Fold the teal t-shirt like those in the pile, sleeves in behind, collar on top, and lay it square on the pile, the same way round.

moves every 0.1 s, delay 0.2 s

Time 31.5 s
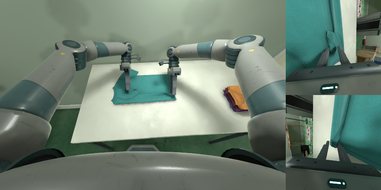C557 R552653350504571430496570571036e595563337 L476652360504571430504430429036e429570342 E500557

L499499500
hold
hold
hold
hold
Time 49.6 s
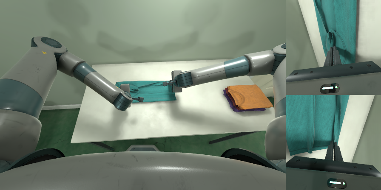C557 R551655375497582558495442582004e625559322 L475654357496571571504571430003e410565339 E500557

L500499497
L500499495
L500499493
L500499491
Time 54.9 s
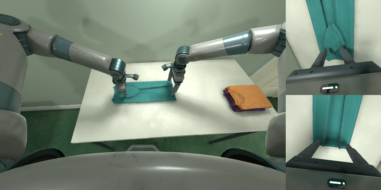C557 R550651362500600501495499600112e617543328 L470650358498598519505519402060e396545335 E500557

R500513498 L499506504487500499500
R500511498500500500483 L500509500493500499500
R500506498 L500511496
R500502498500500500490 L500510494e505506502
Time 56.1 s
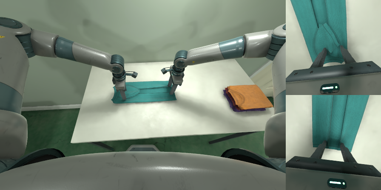C557 R551657361500600500494500600057e617547328 L470655347500600501505501400060e395548335 E500557

R500500499500500500490 L503500470
R499499499500500500490 L504499475
R499499499500500500490 L503500481
R499499499500500500490 L503499487500500500497
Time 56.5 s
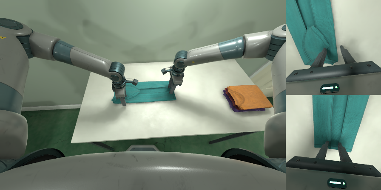C557 R551658361500600500494500600037e617547328 L471655336500600501505501400060e396549335 E500557

R500497498500500500490 L504498492
R501495498500500500490 L505495496499500500495
R501492496 L507492498
R501490495 L508489499
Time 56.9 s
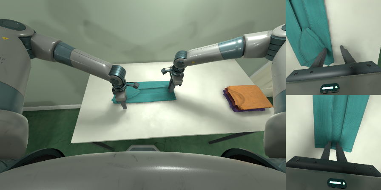C557 R551657361500600500494500600017e617547328 L472655333500600500505500400060e397549335 E500557

R501487494 L508488500501500500495
R501486494 L508487500501500500497
R501485494e502490498 L507487500
R501486494 L507488499
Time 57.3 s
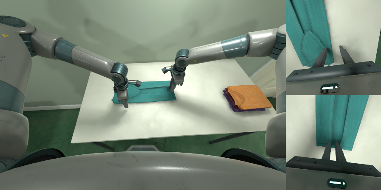C557 R551653359500600500494500600017e618544327 L475651333500600500505500400052e399547336 E500557

R501487495 L506490499
R500489495 L505491499
R500493496 L503494500
hold
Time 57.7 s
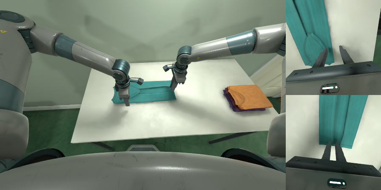C557 R551648358500600500494500600017e620541326 L478647333500600500505500400052e401544337 E500557

hold
hold
R500499498501502500500 L501498502500502500500
R500499497502505501503 L502497506500503500497
R500498496502507501500 L504496510500505500500
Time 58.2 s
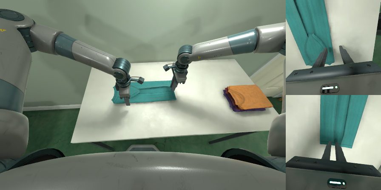C557 R552647357500600500495500600017e620540326 L478646333500600500505500400052e401544337 E500557

R500498495502508501500 L505496513500506500500
R500498495502509501500 L506495515500508500500
R501499495503511502500 L507494516500509500500
R501499494503512502500 L508494518500510500500e509494503
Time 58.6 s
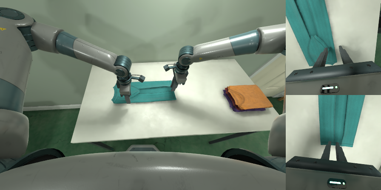C557 R552647356499600503503497600020e622540325 L480645338500600500498500400049e403542338 E500557

R501499493503513502503 L510494519500510500500e512495504
R500498493503514502500 L511493521501511500500e513495504
R501498493504515502503 L513493522501512500497
R501499492504517502500e505503496 L514494523501513500500
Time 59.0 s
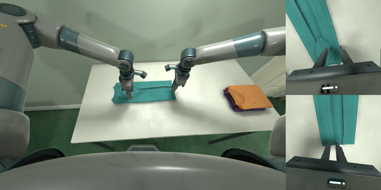C557 R552647354498600507519494598023e625541322 L483643344499600500486499401049e407540339 E500557

R501499492504518502500e506502496 L516494523500514500500
R501499493505518503500 L517494523500515500500
R501499493505519503504 L518495523500515500500
R501499493505520503500 L520496522501516499500
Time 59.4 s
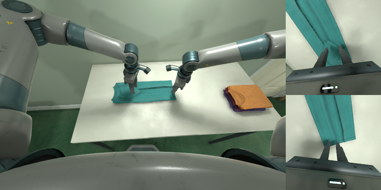C557 R553647352497599512539490591024e627542320 L488641353499600500469500405046e413539341 E500557

R501499493505520503500 L522497522501516499497
R501498494505520502500 L523498521500518499500
R501498494505521503503e502509498 L525499521500519500500
R500499494504521504500e503507498 L528500521500520500500
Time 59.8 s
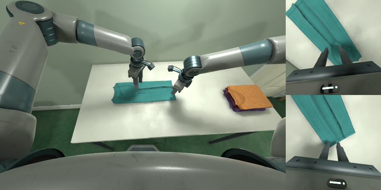C557 R553647350497598520561486578028e630546318 L496640362500600500451500413043e420541343 E500557

R500499495503521505500 L531501521500521499500
R500500494502520506500 L534501520500521499500
R499501494501519506503 L536502519500522499497
R499501495501518506500 L537502517500522499500e543513502
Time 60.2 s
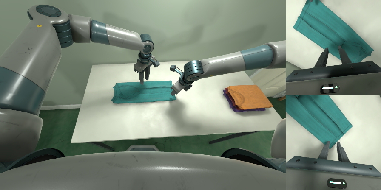C557 R553647348498597525580487558031e632549317 L507641369500600499430499429043e432545344 E500557

R499502495501518507500 L537502516500521499500
R499502495501518507500 L537503514500521499500
R499502496501518507503e505511494 L536503510500520499500
R499502497501518506500e504508496 L533504507500519499500
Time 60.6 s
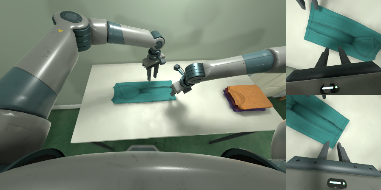C557 R553647347496596527592494538034e634553314 L520641376500600497413499450040e447549344 E500557

R499502497501517506500 L530504504500518499500
R498502497501516506500 L527505501500515500500
R498501498502514505500 L525505499501511501500
R499502499501509503500 L524506498501508501500
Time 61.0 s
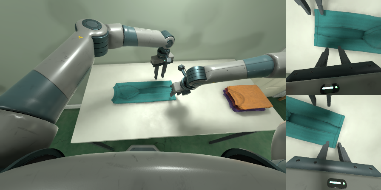C557 R553649346494596529599501516037e636557312 L532644379500600496404499472040e461554343 E500557

L522507498501507501500
R499502500 L519508498500506501500
R499502500 L518508497500506501500
R499502500 L516508497500506501500
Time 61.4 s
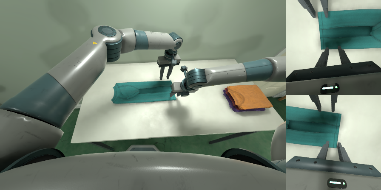C557 R553650346494595530600505506037e636559312 L541646379498600496401497483040e472558340 E500557

R499501500 L515507496501505501500
R499501500 L512507495501504501500
L511506495501504501500
R499500500 L508505496500504501500
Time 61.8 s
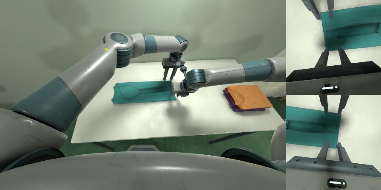C557 R553651346494595530600505506037e636560312 L547650378496600496401496490040e480561336 E500557

R499500500 L507504496
L504502497500502500500
hold
L499499499
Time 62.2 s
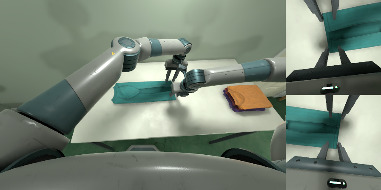C557 R553651347494595530600505506037e636560312 L551652377495600496400495494040e485563334 E500557

hold
hold
hold
hold
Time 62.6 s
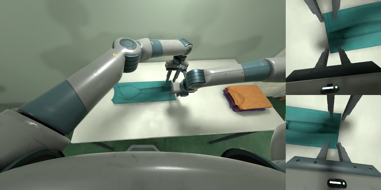C557 R553651347494595530600505506037e636560312 L551652377495600496400495495040e485564334 E500557

L498498498
Le503498499
hold
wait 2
R499501499 L499500498
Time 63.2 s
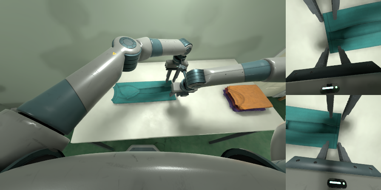C557 R553651347494595530600505506037e636560312 L551652376495600496400495495040e484562334 E500557

R499503499 L499502498
R499505499500501501500 L499505498
R499507499e499503500 L499507499
R499508499 L498509499500500501500
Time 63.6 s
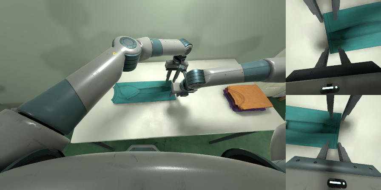C557 R553652347494595530600505506037e636561312 L551653376495600496400495495040e485563334 E500557

R499509499 L498509499
R499509499 L498509498
R499509499500500501500 L499508499
R499507499 L499506498501500501500
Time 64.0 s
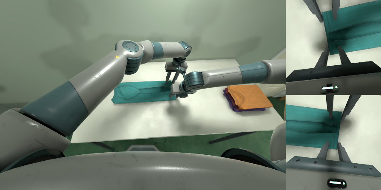C557 R553656347493595530600506505037e635562312 L551656376494600496400494495040e486566333 E500557

R499504499 L499505498501500501497
R499502499
hold
hold
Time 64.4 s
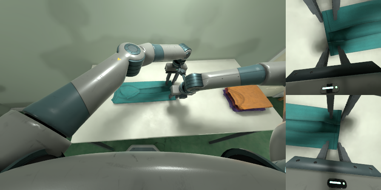C557 R553657347492595530600506505037e636564312 L551658377493600497400493495037e488567332 E500557

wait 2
L498501499
R497503499500500500495 L497502499500500500495
L496502499
R496502499500499500493 L495502499500500500493
R496502499 L495502499
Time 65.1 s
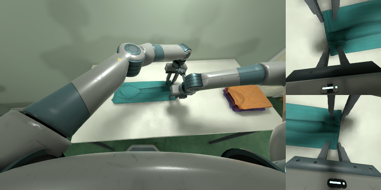C557 R553658347493595530600506505032e635564312 L551658377493600497400493495032e488567333 E500557

R496502498500500501497 L495501499500500500497
R496502498 L495501499
R496502498500500500495 L495501499500500500496
R496502498 L495501499
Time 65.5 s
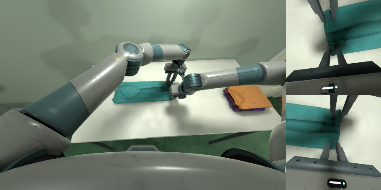C557 R552657347492595531600506505024e635564313 L550658377493600497400493495024e486567333 E500557

R496502498500500500496 L495502499500500500495
R496502498 L495502499
R496502498499500500495 L495502499500500500496
R496502499 L494502499
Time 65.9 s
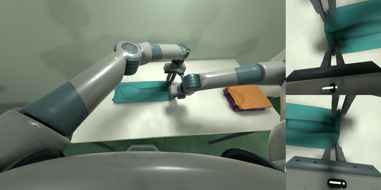C557 R551658347492595531600506505016e634565313 L549658377493600497400493495016e485567334 E500557

R496502499 L494502498
R496502499
hold
hold
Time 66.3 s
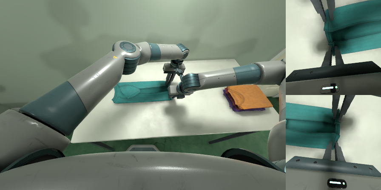C557 R549658347493595530600506505013e633565314 L548658377493600497400493495013e483566335 E500557

R499502498500500501494 L497502499499500500494
R499502498500500501494 L497502499499500500494
hold
hold
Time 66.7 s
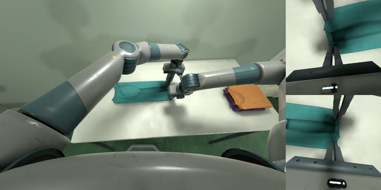C557 R549658347492595531600507505007e633565314 L547658377493600496400493495008e483566335 E500557

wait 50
R499498499500500499500 L498496499
R499493499e497492504 L498490499500500499500
R499489499e497492503 L498486499
R498486498500500499500e497489504 L497484498501499498500
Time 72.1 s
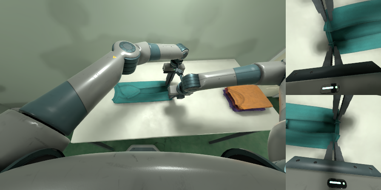C557 R549657347492595531600507506007e633564314 L547658376493600496400493495008e482566335 E500557

R497484498500500498500e498491504 L497482498
R496482499e496490505 L496482498500500498500
R495480499500500498500 L495480499
R494479499500500498500 L493479499500500498500e489487506
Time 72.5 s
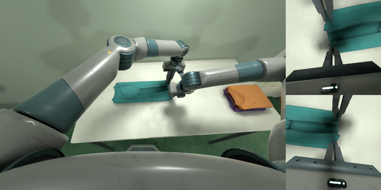C557 R549652346493595531600505505007e632560315 L547652376495600497400495494008e478561337 E500557

R492478498500500498500 L492478497500500498500e486484506
R490477498500500498500 L489476498500500498500e482483506
R487476498500500497500 L487476497500500498500e482485507
R485475498500500497500 L485475498500500498500e477485506
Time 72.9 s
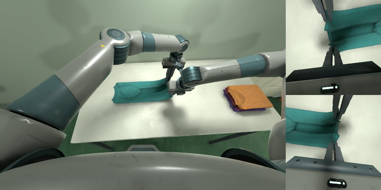C557 R547645346495595531600503506007e630556318 L545645376497600497400497495008e472555340 E500557

R483475498500500497500 L483475497499500497500e475485507
R480474499500501497500 L480473498499500497500
R477476497500501497500 L476475497499500497500
R474475498500500497500 L474475498500500497500
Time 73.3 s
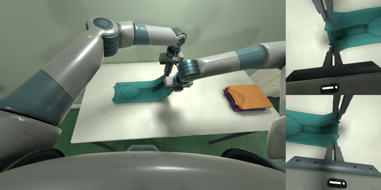C557 R541636346498595531600500506007e623550324 L539636376500600497400500495008e462548342 E500557

R471476497500500497500e467483520 L471477497500500497500
R468478497500500497500e462483521 L468478497
R466480497500500497500e460484520 L465480497500500497500
R463482496500500497500e456487519 L463481497500500497500
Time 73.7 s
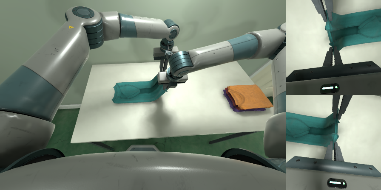C557 R532627345502595531600496505007e611544331 L530627375504600497400504495008e449542344 E500557

R461485496501500497500e453490518 L461485496500500497500e454491498
R459486497501500497500e449489517 L459486496499500497500
R458489496500500497500e448492515 L458489496499500497500
R457493496500500497500 L457493496499500497500
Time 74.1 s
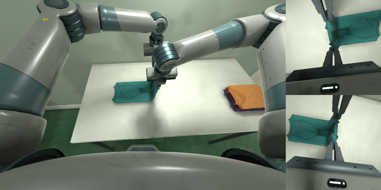C557 R519621344506595531600492505007e594538338 L517621374508600498400508495007e432537344 E500557

R457496496500500497500 L457496496500500497500
R457499496501500497500 L457499496500500497500
R458503496501500497500 L457503496500500497500e456504489
R458506496501499497500 L458506496500500497500
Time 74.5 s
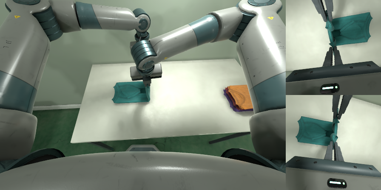C557 R504618344510595531599488505007e575537342 L502618373512599498401512495007e415537341 E500557

R460509497500500497500 L460509496500500497500
R462512497500500497500 L463512496
R465514497 L465514497500500498500
R468516496501500498500 L468516497500500497500
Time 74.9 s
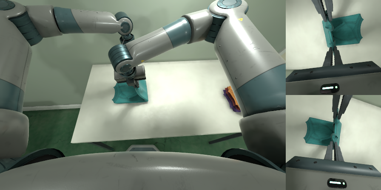C557 R489622343514594531599484505007e557541344 L487622372516599498401516495007e400540336 E500557

R471517497501500498500 L470518497e471513486
R473519497501499498500e465512495 L473519497500500497500e476514488
R476520497501499498500e469513495 L476520497500500498500e480513489
R479520498501500498500 L479520498500500498500
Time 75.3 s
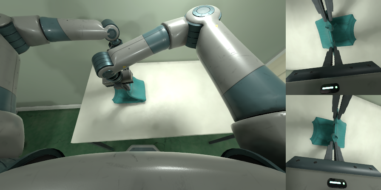C557 R477628342517593531598480505007e543545343 L475628372519598498402519495007e389544331 E500557

R482521498500500498500 L482521498500500498500
R485521498500500498500 L485521498500500498500
R488521498 L488521498500500498500
R490520498501500499500 L490520498501500498500
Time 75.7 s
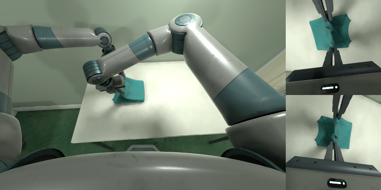C557 R469636342520593532597477505007e534550341 L467636371522597498403522495007e383550327 E500557

R492519498501500498500 L492519498501500498500
R494518498 L493518498500500498500
R495517498500500499500 L495517499500499498500
R497516499500500499500 L497516499
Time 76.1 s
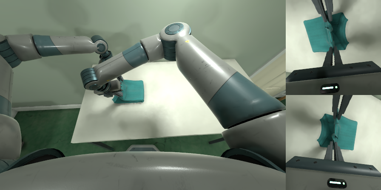C557 R465643341523592532597475505007e528556339 L463643371525597498403525495007e380555325 E500557

R498514499 L499514499501500499500e501508500
R499512499500500499500 L500512499e501506500
R500510499 L500510499500500499500e501506500
R501508499 L500508499500500499500
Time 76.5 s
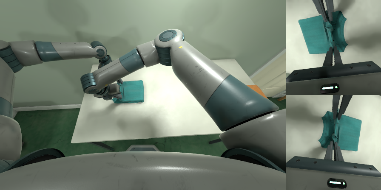C557 R464650341524592532596473505007e525560338 L462650371527596498404526495007e379558324 E500557

R501505499 L500505499
R501502499
hold
hold
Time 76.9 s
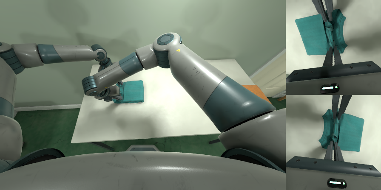C557 R464653341525592532596473505007e525561337 L462653371528596498404527495007e379559324 E500557

R501499499500500499500
L501499499
L502499499
L503499499
hold
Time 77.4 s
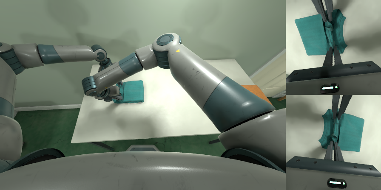C557 R464653341525591532596472505007e524561337 L462653371528596498404527495007e379559324 E500557

hold
hold
hold
hold
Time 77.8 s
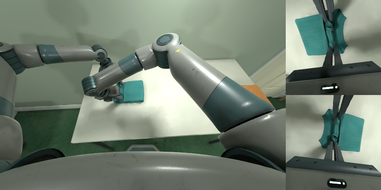C557 R464653341525591532596472505007e524561337 L462653371528596498404527495007e379560324 E500557

R501498499 L502499499
R502496499500500501515 L503498499500500500515
R504494499 L505496499500500501500
R506493499500500502518 L506494500500500502521
R507492500500500504500 L508492500500500504500
R508492500500500507514 L507492499500500507514
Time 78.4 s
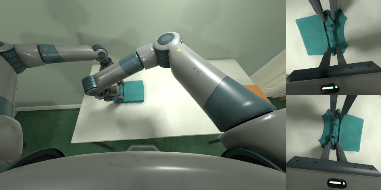C557 R465651341524592532596473505036e526560338 L464652371527596498404527495036e380559325 E500557

R504493500500500510500 L504493499500500510500
R501495499499500512500 L500494499499500512500
R495497498499500514500 L495497499499500514500
R492500498499500514500 L491499499499500514500
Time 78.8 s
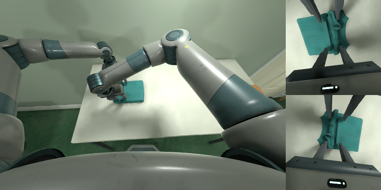C557 R466649341514594532599484505050e534559340 L465650371516599498401516495050e386555329 E500557

R489504499500500513500 L489503498499500513500
R488507499500500511500 L487506498499500512500
R487507497499500509500 L487507498500500510500
R487506498499500507500 L486506498500500507500e508499504
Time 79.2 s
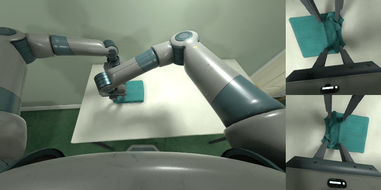C557 R462650341499595531600500505050e541563342 L461651371500600496400500495050e392553333 E500557

R485504498500500506500 L485504498500500505500e502499501
R483503498 L484503498500500504500e498499499
R482502498500500503500 L482502498500500503500e494501497
R482501498500500503500 L482500498500500503500e494499497
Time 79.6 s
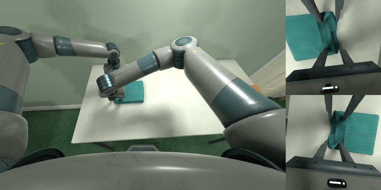C557 R456653341492595530600507505050e541567341 L455654370492600496400492495050e393553333 E500557

R482500498 L481500498
R482500497 L482500498
R484499498 L484499498
R486497497 L486497498
